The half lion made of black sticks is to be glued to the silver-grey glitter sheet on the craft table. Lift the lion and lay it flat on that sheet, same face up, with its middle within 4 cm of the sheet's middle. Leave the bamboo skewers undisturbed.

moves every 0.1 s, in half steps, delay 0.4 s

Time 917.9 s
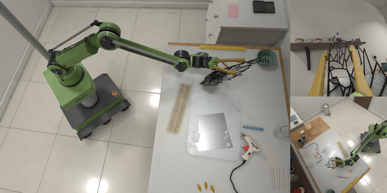C566 R594711377565447446435500424074e422687421

R463496422500524500500
R462496420500526500500
R460496417502526499500
R462500420502524499500
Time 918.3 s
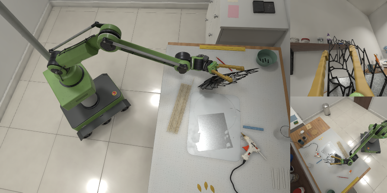C566 R588710364554447435423500436074e423689419

R461500421502524499500
R462502423500526500500
R465504428500526500500
R469506435502524499500
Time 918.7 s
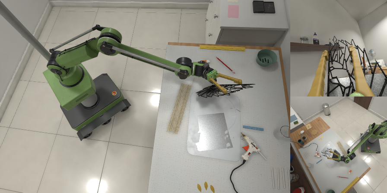C566 R579710345539447425411500454074e423691413

R473506446500524500500
R477506458500520500500
R483510463502516499500
R490518471505508501500
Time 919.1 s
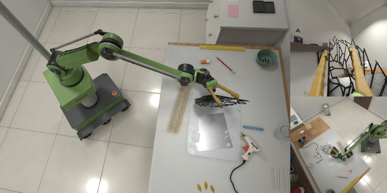C566 R572711331526447420405500469074e424694408

R502532471511502503500
R507540461520500502500
R509546448526500505500
R508552442531500505500
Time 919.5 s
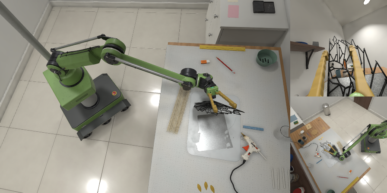C566 R568713322515447416402500482074e427700405

R510558438534498506500
R511562443535498508500
R508562447535500508497
R505540469521500504500
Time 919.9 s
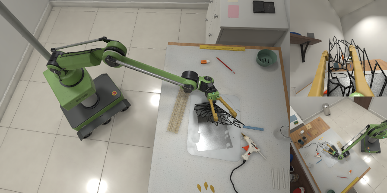C566 R570725311516464408402500483074e428704402

hold
hold
hold
R495502503508504498517
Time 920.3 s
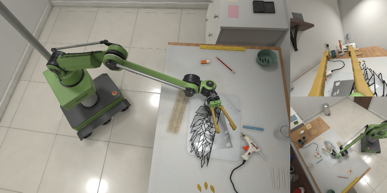C566 R572737300517484403402500483064e428707399

R493508509516506495500
R493510511524508493500
R491514512530512492500
R490516518532514491500
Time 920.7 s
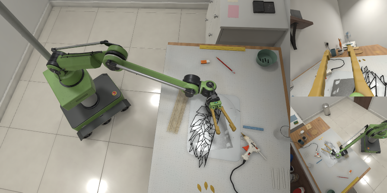C566 R572737301517486403401500483062e428707399

R489520520533514490500
R486522524533514490500
R486524527533512490500
R484526528532512491500
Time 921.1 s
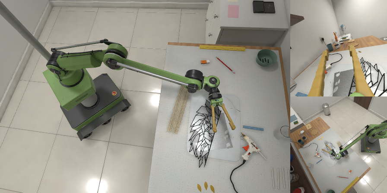C566 R570741304508506401401510493079e428706401

R482526529532514491500
R484528532534514491500
R482526533534512491500
R483526531533512490500
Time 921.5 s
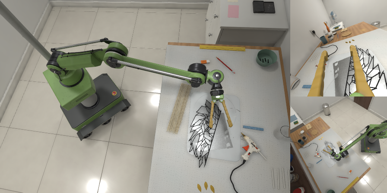C566 R567746309501527404402517504079e429706403

R483526531533514490500
R483528531533514490500
R483528531534514491500
R485528530534512491500
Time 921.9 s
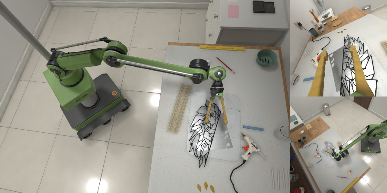C566 R564752316495550413404522518079e428704403

R485530530533512490500
R485528530533514490500
R488532528534514491500
R492532526534512491500
